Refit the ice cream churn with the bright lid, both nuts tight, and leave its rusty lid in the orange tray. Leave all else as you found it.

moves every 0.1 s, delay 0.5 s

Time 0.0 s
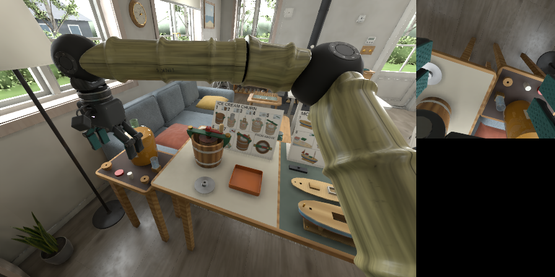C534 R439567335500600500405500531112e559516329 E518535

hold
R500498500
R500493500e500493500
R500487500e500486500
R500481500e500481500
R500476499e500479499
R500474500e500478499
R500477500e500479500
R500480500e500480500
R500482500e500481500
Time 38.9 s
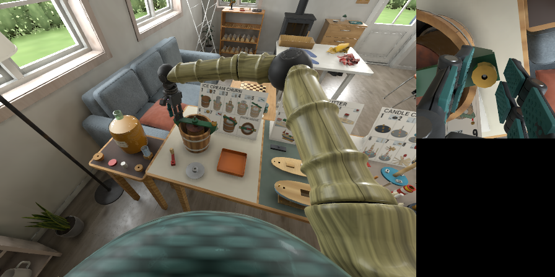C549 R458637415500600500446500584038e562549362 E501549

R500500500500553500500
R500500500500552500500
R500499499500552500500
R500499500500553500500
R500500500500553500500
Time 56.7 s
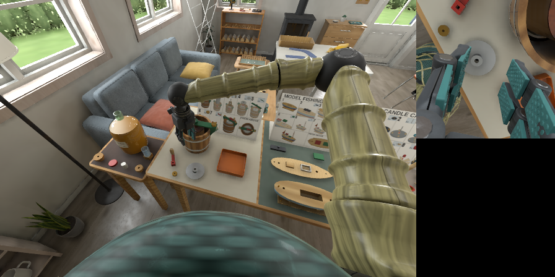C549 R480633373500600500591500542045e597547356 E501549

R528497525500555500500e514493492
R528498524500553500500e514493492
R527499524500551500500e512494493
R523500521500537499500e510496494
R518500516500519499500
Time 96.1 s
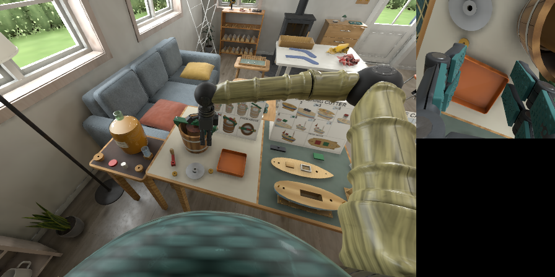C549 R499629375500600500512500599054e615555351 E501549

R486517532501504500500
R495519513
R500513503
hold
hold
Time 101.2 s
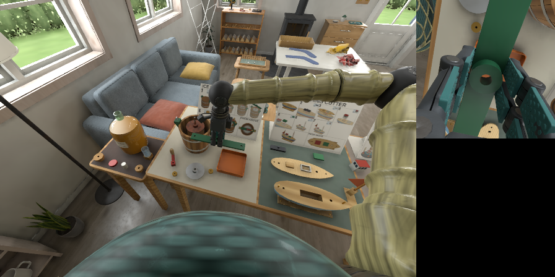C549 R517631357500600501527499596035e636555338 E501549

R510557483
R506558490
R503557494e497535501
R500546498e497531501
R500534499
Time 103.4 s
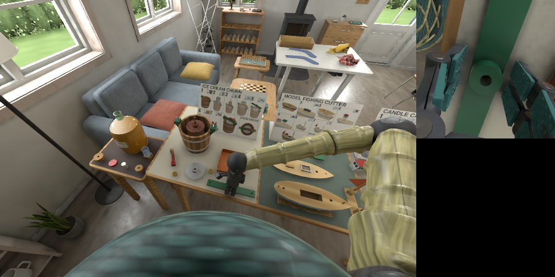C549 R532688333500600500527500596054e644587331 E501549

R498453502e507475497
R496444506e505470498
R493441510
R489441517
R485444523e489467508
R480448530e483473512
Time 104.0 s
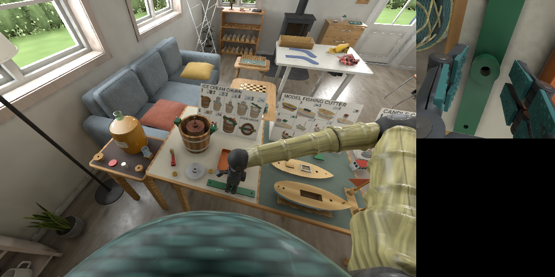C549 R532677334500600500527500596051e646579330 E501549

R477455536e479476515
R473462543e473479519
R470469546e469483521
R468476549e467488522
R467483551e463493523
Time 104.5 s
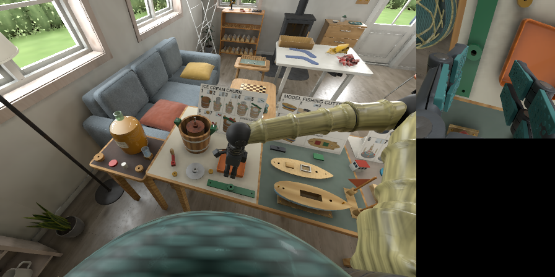C549 R527646342500600500527500596051e643562333 E501549

R467488553e461496523
R466492553e460498522
R466496553e459501521
R466498553e457502520
R467500551e458504518
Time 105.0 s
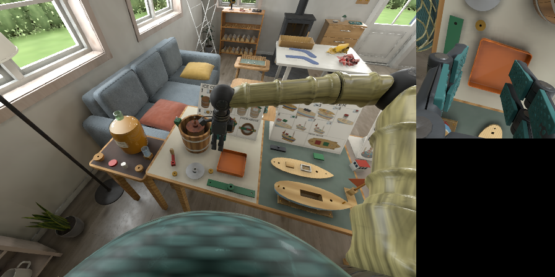C549 R511628366500600499527501596051e626553345 E501549

R470501547e461505515
R478501535
R487501522
R494500510
hold
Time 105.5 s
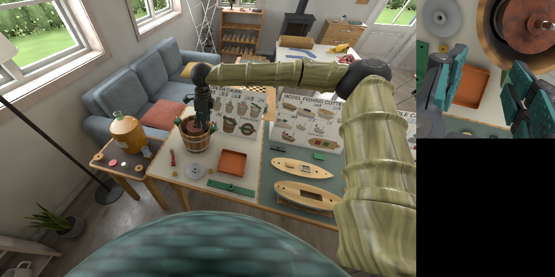C549 R493625395500600499527501596051e603554356 E501549

hold
hold
R500509500
R500518500
R500528500
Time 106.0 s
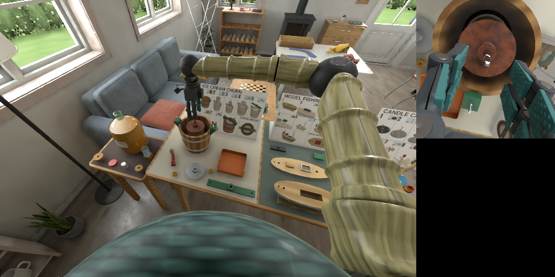C549 R484625408500600499527501596051e593555359 E501549

R500531500
R500531499
R500527500
R500521500
R500514499e500512501
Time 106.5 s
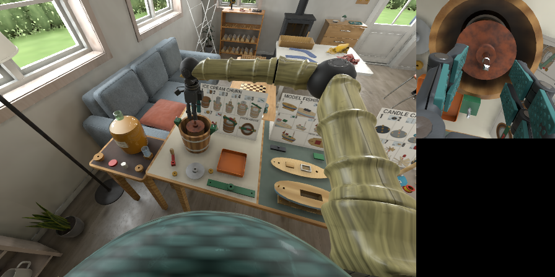C549 R484631408500600500527500596051e593558359 E501549

R500507499e501506500
Re500501500
hold
hold
R500500500500500500460
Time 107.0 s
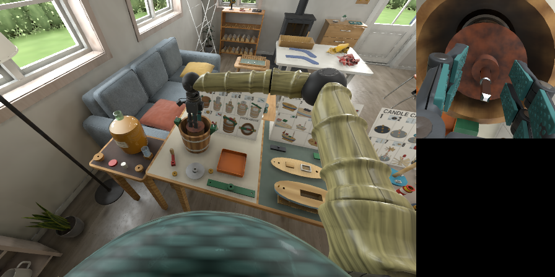C549 R485645408500600500527500596051e592565360 E501549

R500500500500500500460
R499500500500500500460
R499500500500500500461
hold
hold
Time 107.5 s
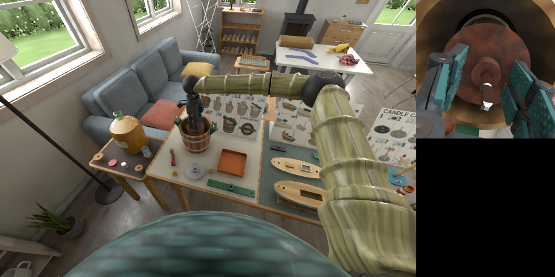C549 R485646408500600500527500596051e592565360 E501549

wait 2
R500492500
R500484500
R500475499
R500470499
R500468500
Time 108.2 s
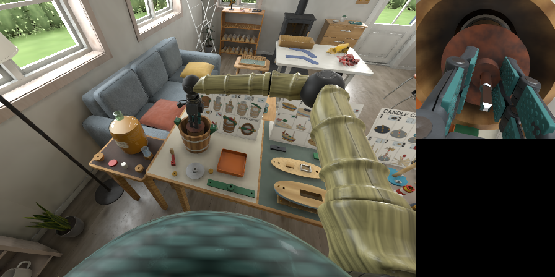C549 R485646408500600500527500596028e592565360 E501549

R500469500
R502470499e505488497
R507472494500499500500
R523479484500496500500
R538489473500493500500
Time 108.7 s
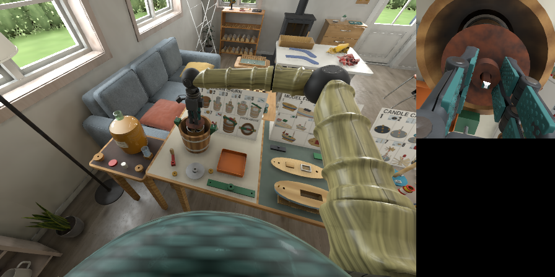C549 R485635408500600500527500596028e593558359 E501549

R547498466499491500500
R549504464499490499500e552503477
R548510465499490499500
R547516465499490500500
R545523467499490500500
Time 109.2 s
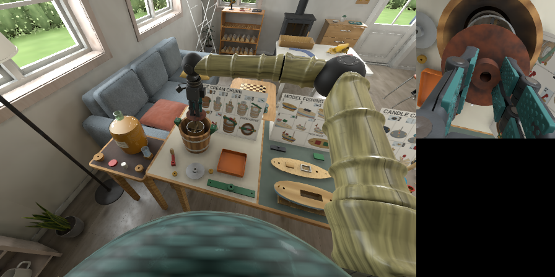C549 R492622403500600501523499597028e605552355 E501549

R543530469499489499500
R537538473499489499500e535521477
R531544476499490500500e528525480
R525551481499490500500e520526485
R519554486500490500500e513526490
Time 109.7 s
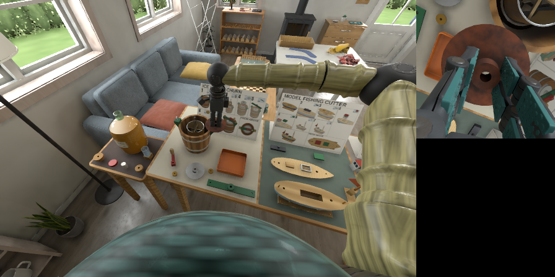C549 R517627385499600501505499600028e631555341 E501549

R512554491500491500500e507526495
R506550494500492500500e501524499
R503538497500495500500
R501522499501498500500
R500509499
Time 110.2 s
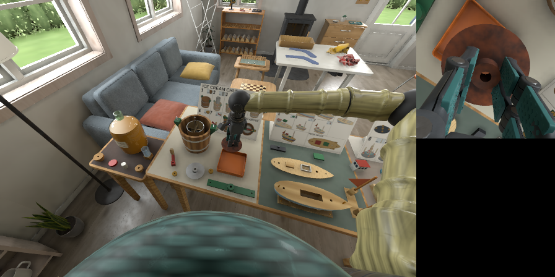C549 R533647373500600500487500599028e644565333 E501549

hold
R499499500
hold
hold
hold
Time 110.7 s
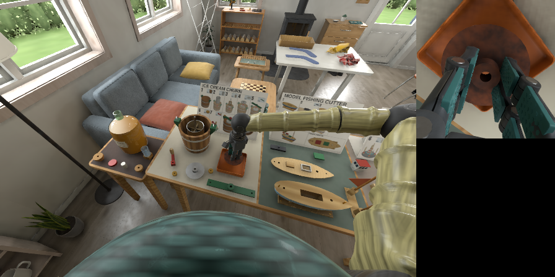C549 R538670370500600500475500597028e645576331 E501549

R499499500
hold
R499499500
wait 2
R498502494
R496505489
R497513489
R498520493
R499522497e498513501
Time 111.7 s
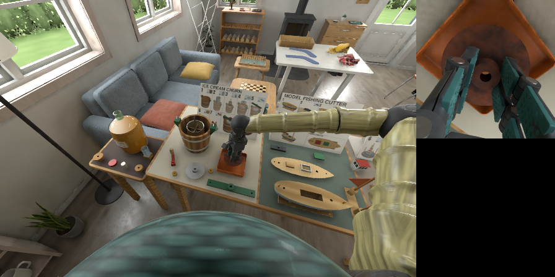C549 R537670370500600500475500597028e645575332 E501549

R499518499e499513500
R500514500
R500510499
R499505500
R499501500
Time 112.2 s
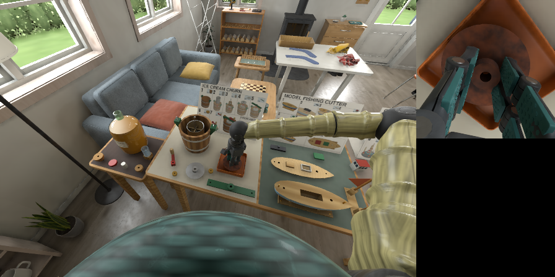C549 R536678366500600500475500597028e644580332 E501549

R500501500
hold
R500501500500500500523
hold
hold
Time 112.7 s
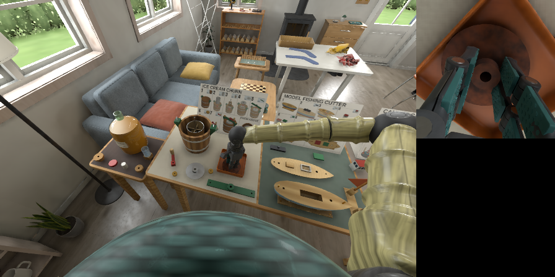C549 R536683366500600500475500597028e643583333 E501549

hold
hold
hold
R500492500
R500483500
R498471499
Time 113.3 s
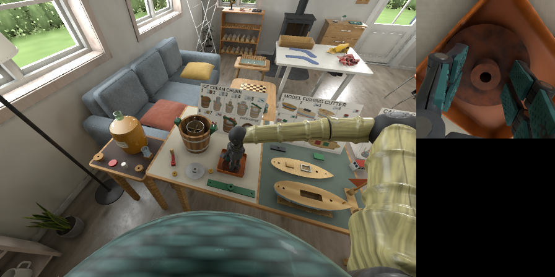C549 R536684366500600500475500597051e643583333 E501549

R492463498500502500500e500483501
R474467496500508500500e486491512
R455479492499514500500
R443491491499517499500
R439497491500517500500e451506534
R440500490500517500500e450510531
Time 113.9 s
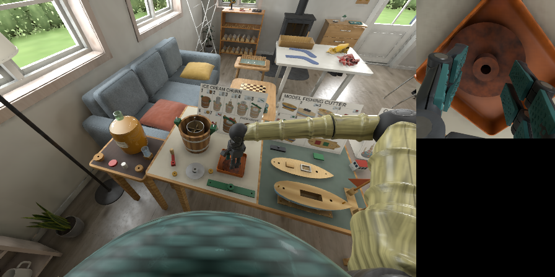C549 R535674366500600500476499597051e644577332 E501549

R442501490500517500500e449511528
R444504492500516500500e450513524
R449507492500514501500
R466511494500509501500
R485513497500504501500
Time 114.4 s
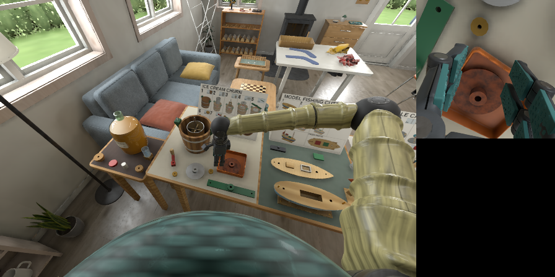C549 R510666361500600500503500600051e622578348 E501549

R496509499
hold
R500500500501500500500
hold
hold
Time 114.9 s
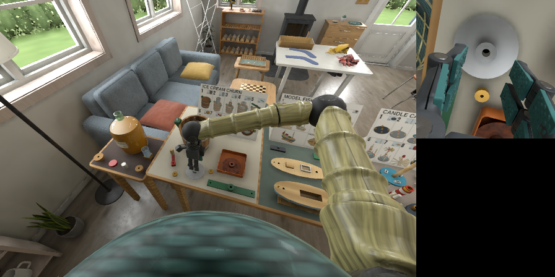C549 R485671358500600500526500596051e602585357 E501549

hold
hold
hold
hold
hold
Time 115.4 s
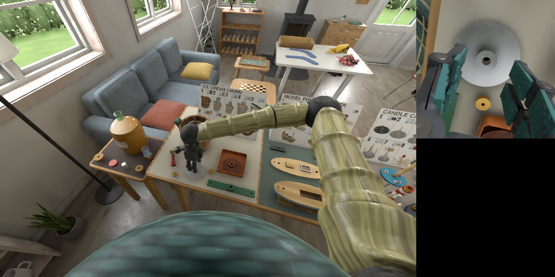C549 R485672358500600500527500596051e601585357 E501549

R501508500
R501517501
R500523501
R500523501e498515499
R500519500e498513499
R500514499e499510499
hold
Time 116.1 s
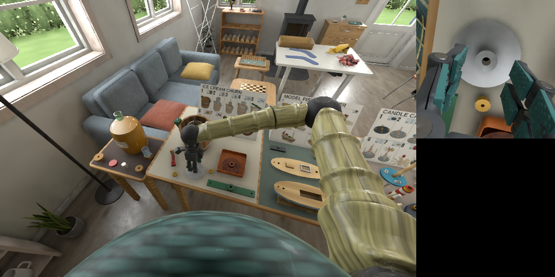C549 R485676358500600500527500596051e601587357 E501549

R499502499
hold
R500500500
R500500500500500500460
R500500500500500500460
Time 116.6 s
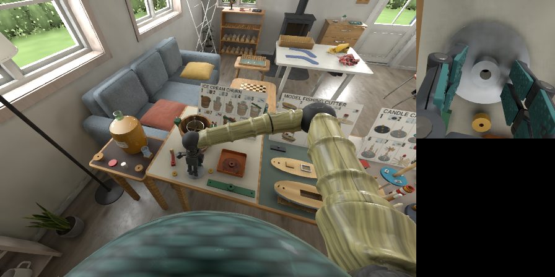C549 R485684358500600500527500596051e600592356 E501549

R500500500500500500460
R500500500500500500465
hold
hold
hold
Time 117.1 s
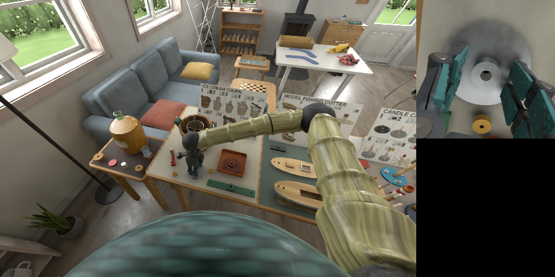C549 R485684358500600500527500596035e600592356 E501549

hold
R499492500
R499481500
R500466500
R500454500e506475501
R500445504e505470501
R500441507e506468500
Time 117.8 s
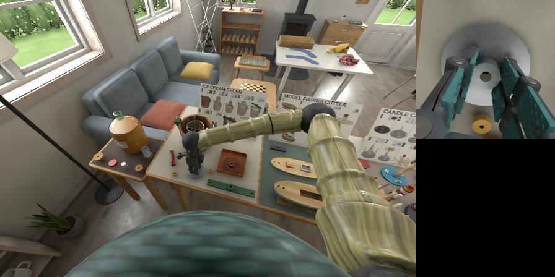C549 R485683358500600500527500596028e600592356 E501549

R500439512e504466500
R500440517
R499445523
R499446532e500472499
R499454540e497481500
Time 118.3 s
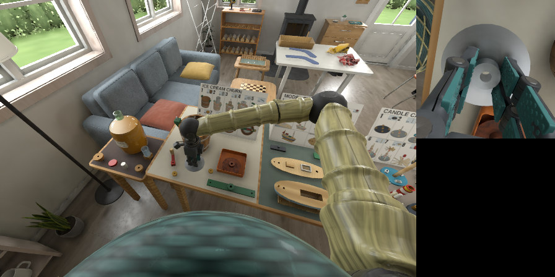C549 R485661359500600501527499596028e602581357 E501549

R499462547
R499472553
R499480557
R500490557e485499505
R500499552e483504506
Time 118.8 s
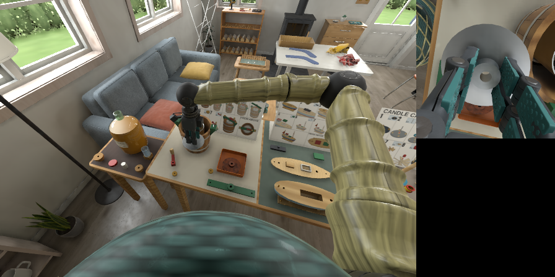C549 R485629374500600500527500596028e603562356 E501549

R500508536e487508505
R500511519e493507503
R499508506
R500503501
hold
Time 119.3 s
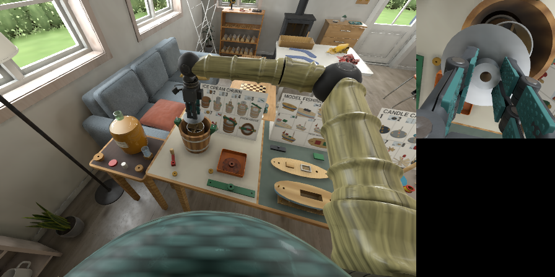C549 R485620403500600499527501596028e596559358 E501549

hold
R499508499
R499516499
R500522500
R500523501
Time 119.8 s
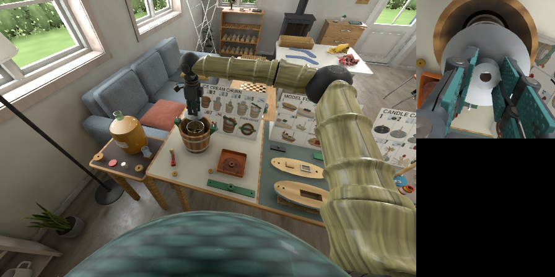C549 R485623408500600500527500596028e594561359 E501549

R500525500
R500525499
R500525499
R500523500
R500519500
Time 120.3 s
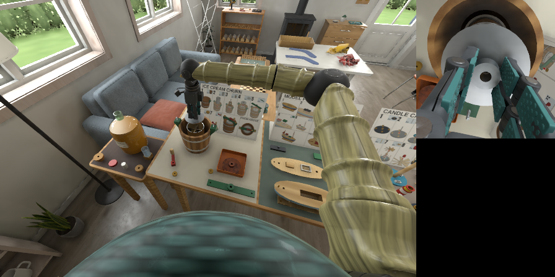C549 R484632408500600500527500596028e594565359 E501549

R500513499e499510501
R499506499
hold
R500501500
hold
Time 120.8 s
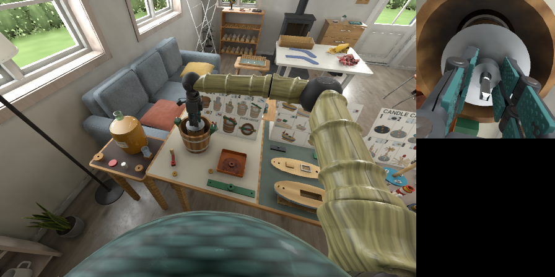C549 R485645408500600500527500596028e593571360 E501549

R500501500500500500523
hold
hold
hold
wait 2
R500492500
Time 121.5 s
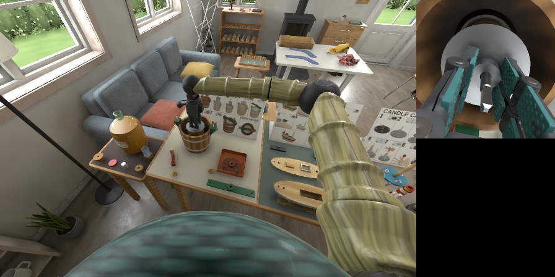C549 R485647408500600500527500596038e593572360 E501549

R500481500
R500468500500500500503
R501460498
R505460490
R512466480e519484493
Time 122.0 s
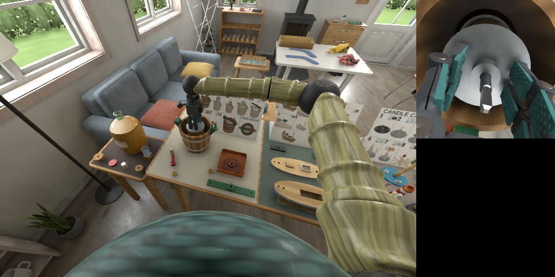C549 R485646408500600500527500596051e593572360 E501549

R522480465e530490489
R531492453e541494484
R534499447e545498481
R534501445e543500480
R533503446e541501479
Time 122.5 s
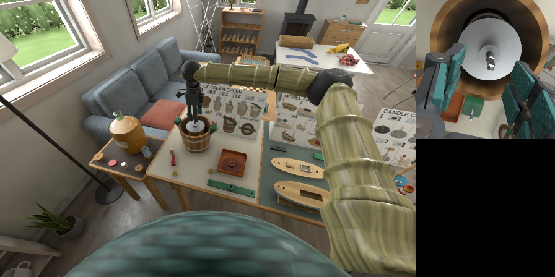C549 R487627404500600500527500596054e598562358 E501549

R533506446e539502478
R534511447e537504477
R533515447e537508476
R531522449e533514477
R530529452
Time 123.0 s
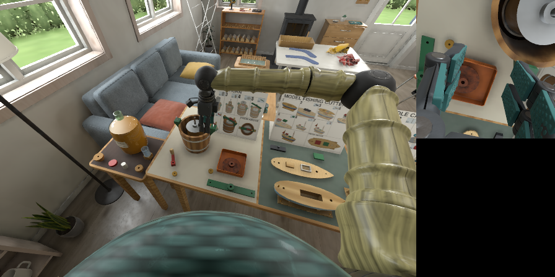C549 R504625377500600501527499596054e621560348 E501549

R527537457
R523544462
R518550470
R514555476e513534488
R510556484e508537491
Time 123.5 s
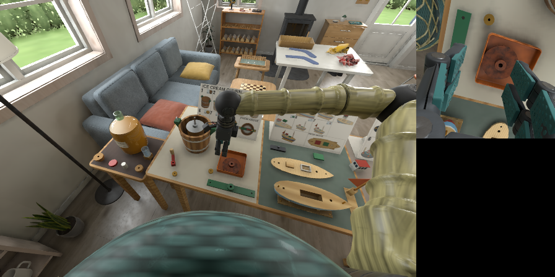C549 R520634352500600501527499596054e637564338 E501549

R506553490e503532495
R502539496e498521499
R500525498e498513500
R499511500e500506500
hold
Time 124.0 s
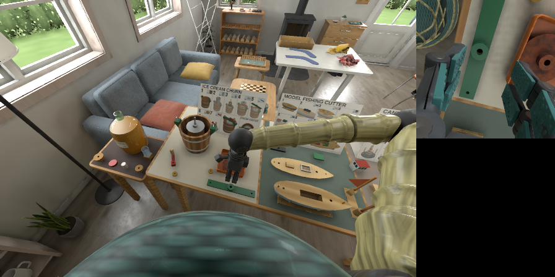C549 R531663334500600500527500596054e649581328 E501549

hold
hold
hold
hold
R500508499
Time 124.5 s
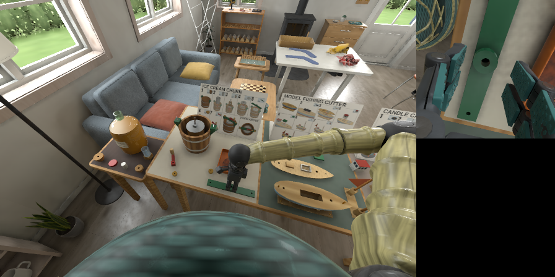C549 R532675333500600500527500596054e648587328 E501549

R499517499
R499522500
R499523500
R500520499
R500513500e500510498
R500506500
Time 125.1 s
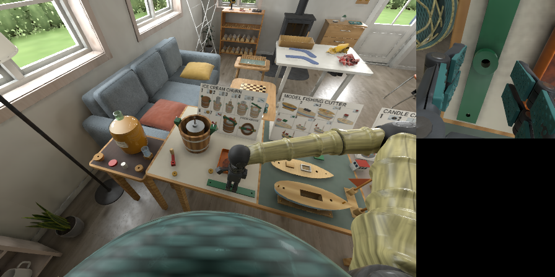C549 R532678333500600500527500596054e648589328 E501549

hold
hold
hold
hold
R500500500500500500460
